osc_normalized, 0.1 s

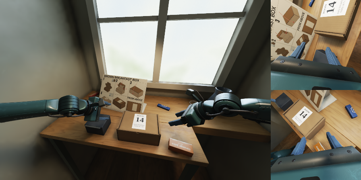R 481 -123 1096, 37 54 -76, 83 -56 0, 70. L 488 241 1086, 68 -31 -67, -71 -6 -70, 70. Base. Camera 119 16 1431, 87 15 -46, 17 -99 0

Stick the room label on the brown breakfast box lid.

done
